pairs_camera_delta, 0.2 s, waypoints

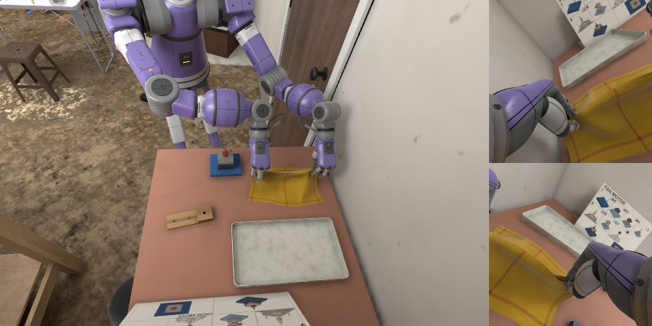R 56 37 839, -7 61 79, 6 79 -61, 2, tips 14 36 123, 18 49 125, 4 56 123, -12 48 122. L 259 37 865, -5 62 79, -15 -78 61, 1, tips 17 -31 124, 23 -46 124, 5 -48 126, -13 -47 122. Base. Camera 1564, 6 -60 -80

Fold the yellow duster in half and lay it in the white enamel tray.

R: position x=+0 y=+0 z=+0 grip=-2 thumb thumb_x=+3 thumb_y=+15 thumb_z=-5 index index_x=+1 index_y=-12 index_z=-5 middle middle_x=+0 middle_y=+0 middle_z=+0 ring ring_x=+0 ring_y=+0 ring_z=+0 | L: position x=+2 y=-4 z=-10 rotation rx=+0.0 ry=-0.1 rz=+0.1 grip=-1 thumb thumb_x=+0 thumb_y=-17 thumb_z=-5 index index_x=-3 index_y=+9 index_z=-4 middle middle_x=+0 middle_y=+6 middle_z=-3 ring ring_x=+0 ring_y=+0 ring_z=+0 | base forward=+0 left=+0 turn_left=+0.0
